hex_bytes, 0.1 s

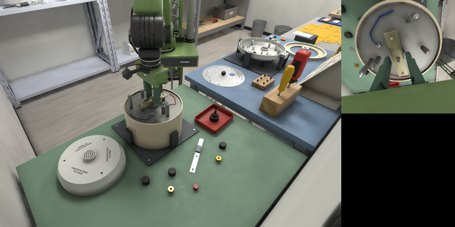R -61 442 581, 0 100 0, -66 0 75, 36. Base. Camera 585, 0 66 75, 100 0 0

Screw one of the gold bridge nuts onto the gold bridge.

8057F2767800800800A76800800800
